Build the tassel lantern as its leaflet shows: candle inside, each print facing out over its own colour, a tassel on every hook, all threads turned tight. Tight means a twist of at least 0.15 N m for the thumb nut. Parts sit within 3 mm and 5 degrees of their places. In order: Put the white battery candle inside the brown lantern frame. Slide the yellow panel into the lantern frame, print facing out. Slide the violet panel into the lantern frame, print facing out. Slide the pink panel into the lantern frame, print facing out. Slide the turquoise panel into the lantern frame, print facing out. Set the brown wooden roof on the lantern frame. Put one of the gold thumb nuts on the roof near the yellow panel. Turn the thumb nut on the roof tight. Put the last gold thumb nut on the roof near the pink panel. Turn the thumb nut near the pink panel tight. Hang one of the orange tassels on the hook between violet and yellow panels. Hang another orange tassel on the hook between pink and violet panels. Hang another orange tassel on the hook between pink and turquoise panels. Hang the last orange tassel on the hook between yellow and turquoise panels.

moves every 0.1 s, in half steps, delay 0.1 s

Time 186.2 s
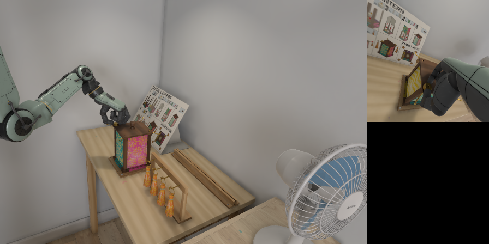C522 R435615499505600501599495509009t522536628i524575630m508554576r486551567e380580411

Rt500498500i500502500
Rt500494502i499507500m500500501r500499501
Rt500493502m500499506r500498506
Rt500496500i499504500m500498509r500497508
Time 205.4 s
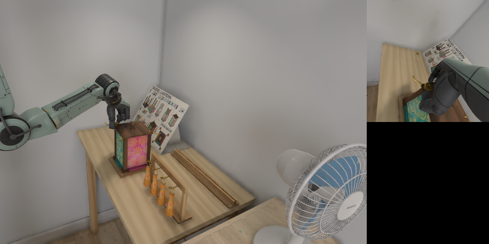C522 R435615500501600505514495599015t522532629i523580630m508552589r487549579e382581402

Rt500502499i500498499m500500499r500500499
Rt501506496i501493496m500500497r500500497
Rt502512494i503488494m500500496r500500496
Rt501513494i502487494m500500496
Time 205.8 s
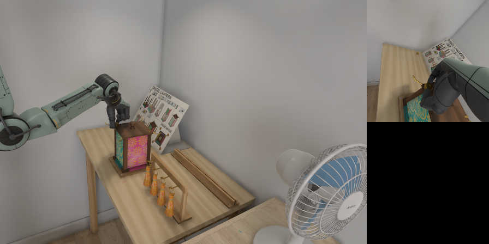C522 R435615500501600505514495599008t522537628i524576630m508552588r487549578e382581402

Rt501515494i502486494m500500496r500500497
R500498500500512500500m500500496r500500497
R500500500500528500500m500500496r500500497
R500500498500536500500m500500496r500501497
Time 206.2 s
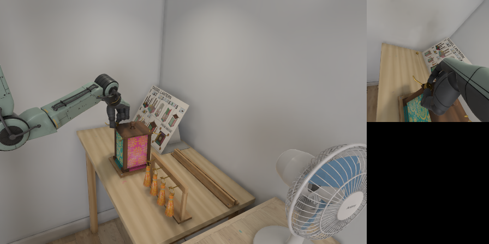C522 R435615500501600505518495598006t522538628i524575630m508552583r487549574e382581402

R500500498500536500500m500500496r500501497
R500500498500536500500
R500500498500536500500t503515493m500501497r500501497
R500500498500536500500
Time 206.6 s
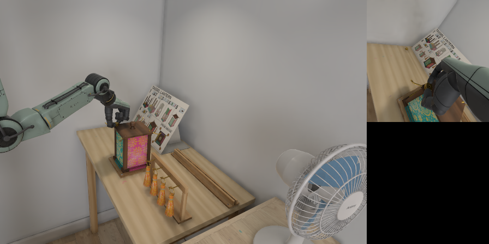C522 R435615500502600504543495590006t521538628i524575630m508552578r487550570e378581399

R500500498500536500500
R500500500500536500500m500501499r500501499
R500500498498536500500
R502500498498536500500
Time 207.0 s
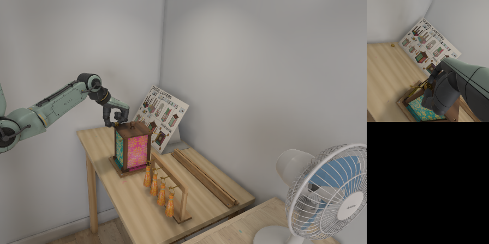C522 R435615500503600504566495575007t520538628i524575630m508554576r487551568e377581398

R502500498500536500500
R500502500500536500500
R500502500500536502500
R500500498500538502500t507515493
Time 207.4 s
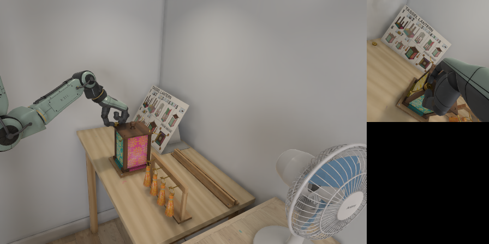C522 R435615500505600503583495555007t518538628i524575630m508554575r487551568e378581400

R500500498500538500500
R500500500500536500500
R500500502500534500500
R499500504498522500500
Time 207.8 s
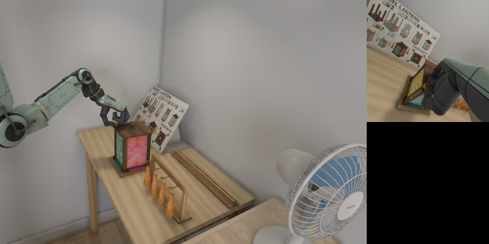C522 R435615499505600502595495530007t520538628i524574630m508554575r487551568e379581405

hold
hold
R500500502
Rt505512495i502490495
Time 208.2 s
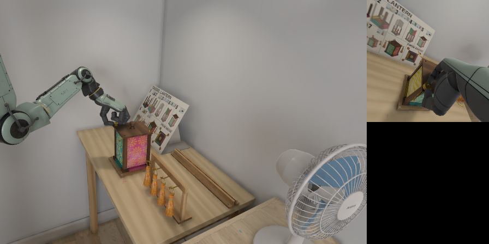C522 R435615499505600501598495520007t519538628i524574630m508554575r487551568e379580408

Rt502505498i501496498
Rt500499500i500500501
Ri500501500
hold
Rt501499499i500501499
Rt500497500i499502500
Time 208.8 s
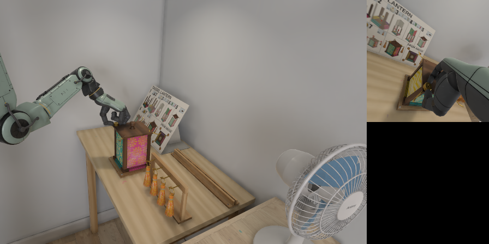C522 R435615499505600501598495521009t519537629i524575630m508554575r487551568e379580408

Rt501493500i499506500m500499503r500499503
Rt502493501i499507500m500499507r500499506
Rt503497500i500504500m500500508r500499506
Ri500501500m500500507r500499507
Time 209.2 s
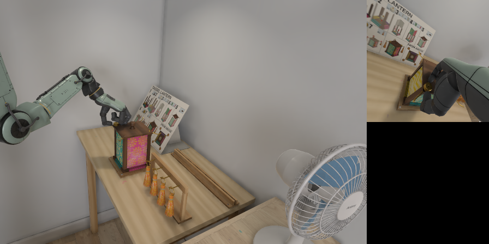C522 R435615499505600501598495521019t520530629i523582630m508553580r487550572e379580408

Rm500500506r500499506
Rm500499505r500499505
Rm500499504
hold
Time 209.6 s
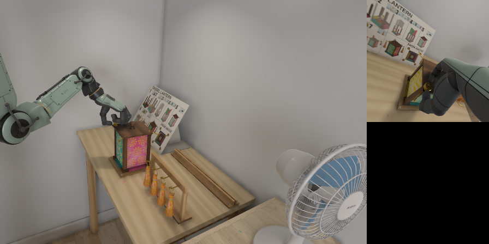C522 R435615499505600501598495521018t522530628i523582630m508553588r487549579e379580408

hold
R500498498
R500496498500498500500
R500496498500476502500
R502496500500450502500
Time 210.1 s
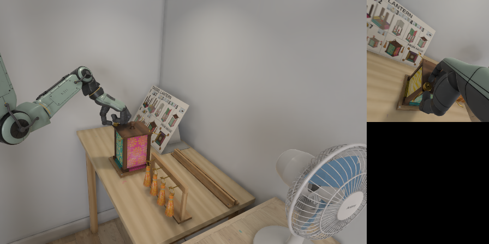C522 R435615499505600501597495524018t522530628i523582630m508552589r487549580e379580408

R502494500502438500500
R502496500502436498500
R502496500502438498500
R502498500500440500500
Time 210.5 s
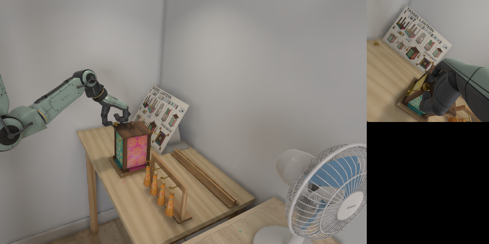C522 R435614499504600502577496564017t522530628i523582630m508552589r487549580e378581400

R502500500500442500500
R502500502502442500500
R502502500502442502500
R502504500500440500500
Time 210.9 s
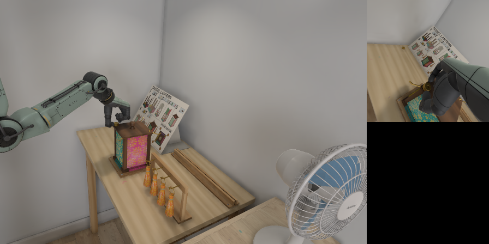C522 R435614500502600504541495591017t522530628i523582630m508552589r487549580e379581399

R502504502500450500500
R502500502500474500500
hold
hold
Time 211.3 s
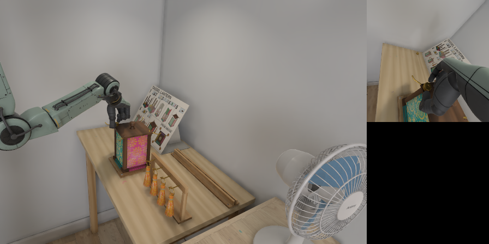C522 R435615500501600504514495599017t522530628i523582630m508552589r487549580e382581403

hold
hold
R500506500
R498508502t500501500i500499500
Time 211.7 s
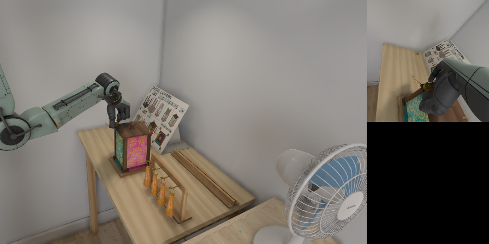C522 R435614500501600505514495599017t522530628i523582630m508552589r487549580e383581403

R498506502t500505500i500495500
Rt500508500i501492500
Rt500510500i501490500
Rt500502499i500498499m500500499r500500499
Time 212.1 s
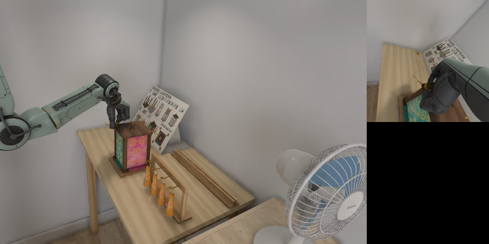C522 R435616500501600504514496599009t522536628i524576630m508552589r487549580e382581402

Rt501505497i501494496m500500497r500500497
Rt502511494i502489493m500500496r500500496
Rt502513494i502488494m500500496
R500498498500502500500t502515494i503486494m500500496r500500497
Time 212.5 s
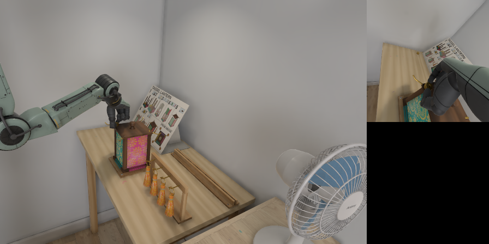C522 R435616500501600504514496599007t522538627i524575629m508552586r487549576e382581402

R500498498500516500500m500500496r500500497
R500498500500530500500m500500496r500500497
R500498500500534500500m500500496r500501497
R500500498500536500500m500500496r500501497
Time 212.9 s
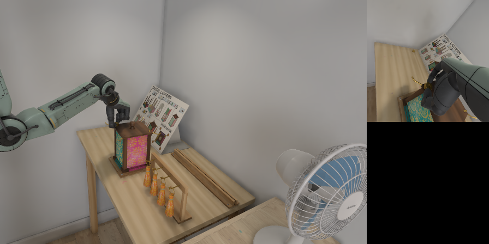C522 R435616500502600504528496596006t521538628i525575630m508552581r487549573e381581401

R500500500500536500500
R500500500500536500500m500501497r500501497
R500500498500536500500
R500500498500536500500
